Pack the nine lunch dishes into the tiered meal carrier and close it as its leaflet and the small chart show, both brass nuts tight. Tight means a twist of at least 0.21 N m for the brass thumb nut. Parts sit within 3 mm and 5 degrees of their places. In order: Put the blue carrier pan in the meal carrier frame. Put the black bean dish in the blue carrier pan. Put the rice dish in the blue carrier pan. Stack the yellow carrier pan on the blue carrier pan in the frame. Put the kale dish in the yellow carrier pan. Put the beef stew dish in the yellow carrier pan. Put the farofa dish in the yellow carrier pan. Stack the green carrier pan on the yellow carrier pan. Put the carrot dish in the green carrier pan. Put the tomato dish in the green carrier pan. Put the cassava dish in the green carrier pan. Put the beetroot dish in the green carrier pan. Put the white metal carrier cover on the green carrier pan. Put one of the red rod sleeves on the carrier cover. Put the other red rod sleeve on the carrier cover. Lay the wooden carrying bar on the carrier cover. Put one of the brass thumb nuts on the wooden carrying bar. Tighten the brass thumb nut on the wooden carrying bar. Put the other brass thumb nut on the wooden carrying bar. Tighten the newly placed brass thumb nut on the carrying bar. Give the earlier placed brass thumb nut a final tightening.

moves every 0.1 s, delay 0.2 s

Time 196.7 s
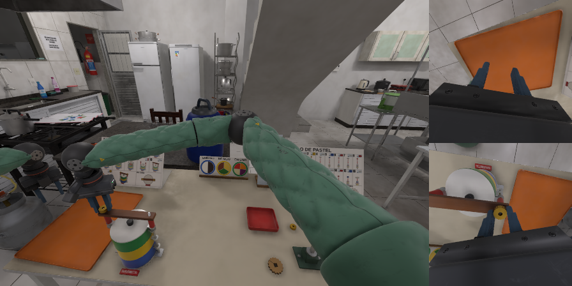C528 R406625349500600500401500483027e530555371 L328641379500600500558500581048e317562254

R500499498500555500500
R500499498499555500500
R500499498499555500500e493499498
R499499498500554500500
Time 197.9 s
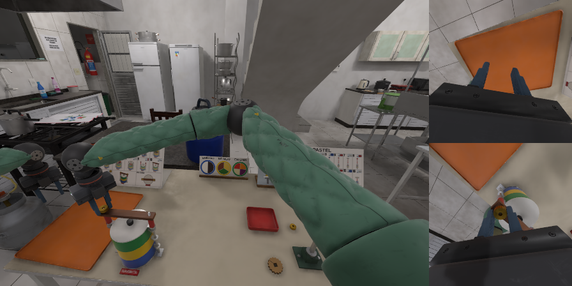C528 R406625349501600499576500565027e528544370 L328641379500600500558500581048e317562254

R500499500501554500500
R500499500501555500500
R500499500501555500500
R500499500501555500500
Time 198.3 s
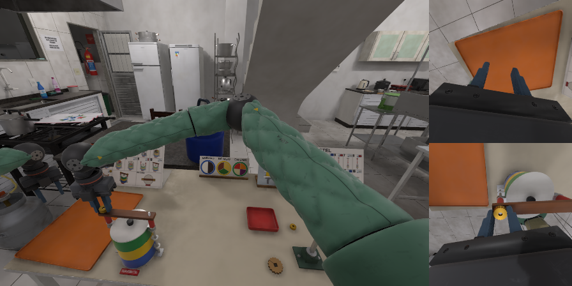C528 R406625349500600499600500499027e528541369 L328641379500600499558500581048e317563254

R501499500501555500500
R501499500500549500500
R501499500500538500500
R501499500500523500500
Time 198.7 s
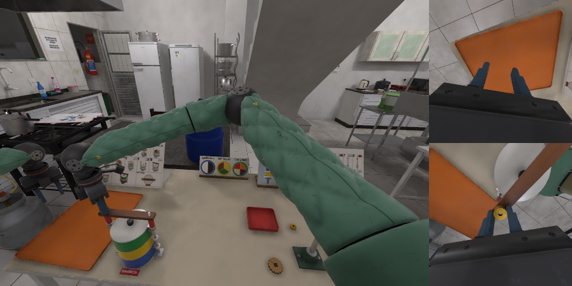C528 R406625349500600500561500421027e527535367 L328641379500600500558500581048e317562254

hold
hold
R501499500500500500510
hold
